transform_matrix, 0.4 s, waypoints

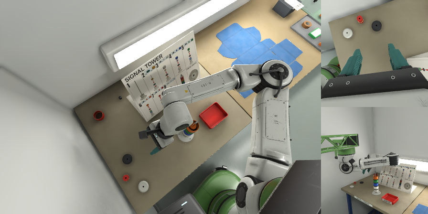R 677 106 186, 11 49 -86, 98 -22 0, 64. Base. Camera 602 138 860, 22 -25 -94, -70 -72 2
matrix: 0.191 0.976 0.109 0.677 0.842 -0.220 0.493 0.106 0.505 -0.002 -0.863 0.186; gripper: 0.064
base: 0.000 0.000 0.000

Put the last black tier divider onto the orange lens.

matrix: 0.189 0.976 0.109 0.714 0.844 -0.218 0.491 0.210 0.503 0.000 -0.864 0.060
